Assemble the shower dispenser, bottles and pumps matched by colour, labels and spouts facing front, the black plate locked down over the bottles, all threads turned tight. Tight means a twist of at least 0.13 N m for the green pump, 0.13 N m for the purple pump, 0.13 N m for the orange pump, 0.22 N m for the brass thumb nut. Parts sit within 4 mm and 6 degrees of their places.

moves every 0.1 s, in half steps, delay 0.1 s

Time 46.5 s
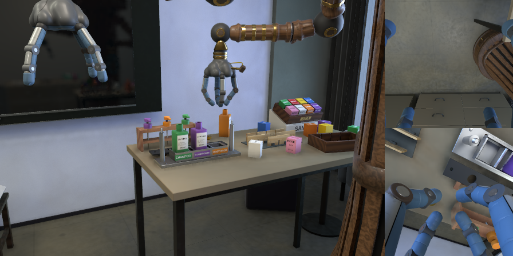C513 R528553590500600500400500490038t500471679i529500679m500529678r471500679e631475573 L420513451500600500534500594195t500610679i610500679m500390679r390500679e520456480

hold
hold
R503500512
R509500529
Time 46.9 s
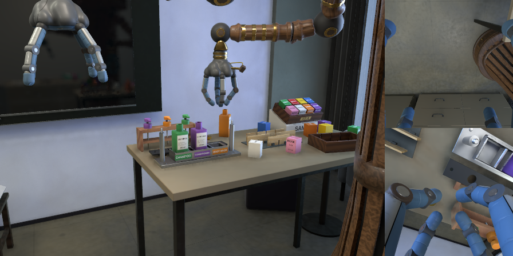C513 R528553590500600500400500490038t500471679i529500679m500529678r471500679e631475573 L420514450500600500534500594195t500610679i610500679m500390679r390500679e519456480

R517500556
R523502578
R527502591500502500500
R529502595
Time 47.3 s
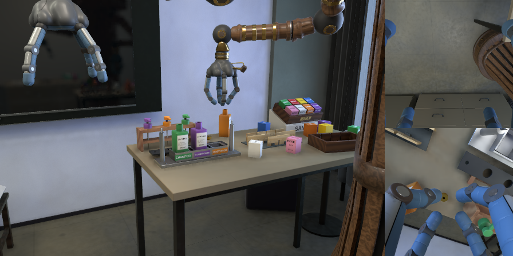C513 R532554605500600500400500490038t500471679i529500679m500529678r471500679e632472576 L420513450500600500534500594195t500610679i610500679m500390679r390500679e519456480

R527502595
R526504594e489472527
R523514582
R521524568503502501500
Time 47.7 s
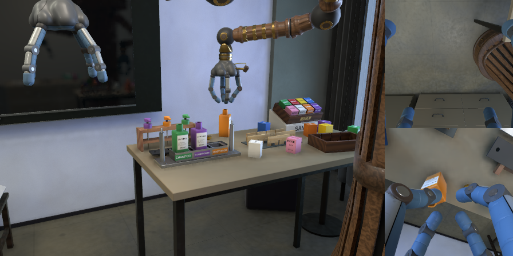C513 R538557628501600499400500491038t500471679i529500679m500529678r471500679e630465582 L420514450500600500534500594195t500610679i610500679m500390679r390500679e519456480

R513532536
R504530509
R500518496
hold
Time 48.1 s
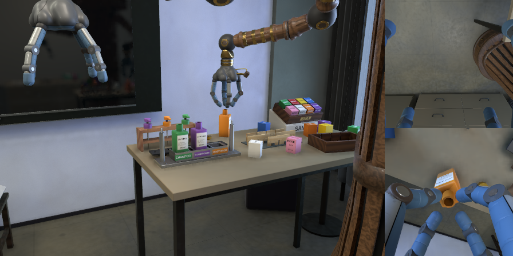C513 R539563633500600500400500492038t500471679i529500679m500529678r471500679e627467582 L420514450500600500534500594195t500610679i610500679m500390679r390500679e519456480

hold
R502498495500500500500
R501498497
R496504502
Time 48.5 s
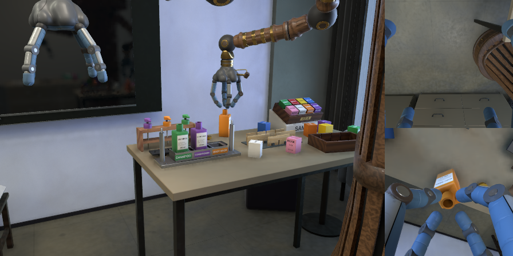C513 R539563633500600500400500492038t500471679i529500679m500529678r471500679e627467582 L420514450500600500534500594195t500610679i610500679m500390679r390500679e519456480

R494510505
R496518502
R499520498
R501520497
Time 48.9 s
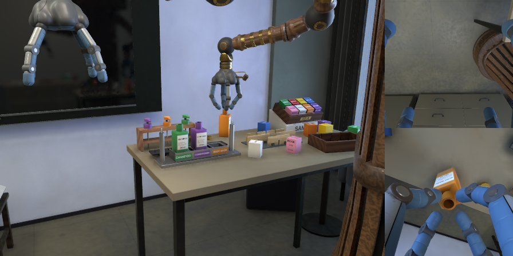C513 R538567634500600500400500492038t500471679i529500679m500529678r471500679e625468582 L420514450500600500534500594195t500610679i610500679m500390679r390500679e519456480

R501516497
R503508496
hold
R501498497
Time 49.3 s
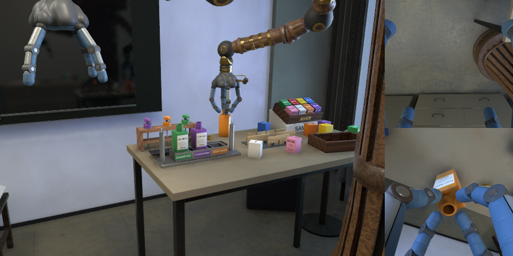C513 R538570634500600500400500492038t500471679i529500679m500529678r471500679e624469581 L420514450500600500534500594195t500610679i610500679m500390679r390500679e519456480

hold
Rt500503500i498500500m500498500r503500500
Rt500505500i495500500m500496500r505500500
Rt500505500m500496500
Rt500505500i495500500m500496500r505500500
Rt500505500i495500500m500496500r505500500
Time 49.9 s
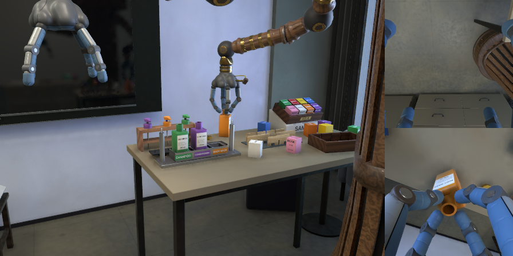C513 R538570634500600500400500492029t500476679i525500679m500525679r475500679e624469581 L420514450500600500534500594195t500610679i610500679m500390679r390500679e519456480

Rt500505500i495500500m500495500r505500500
Rt500505500i495500500m500495500r506500500
Rt500501500i497500500m499500500r501500500
Rt500505497i492500496m500493496r508500496
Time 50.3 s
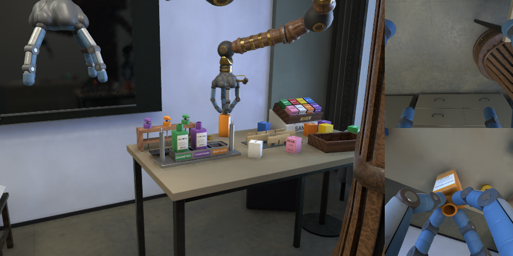C513 R538570634500600500400500492022t500481680i521500680m500522680r479500680e624469581 L420514450500600500534500594195t500610679i610500679m500390679r390500679e519456480

Rt500510493i485500490m500485491r516500490
R501496497t500514491i479500487m500479488r522500487
R501480497r520500488
R501464497t500512493i481501489e504484514
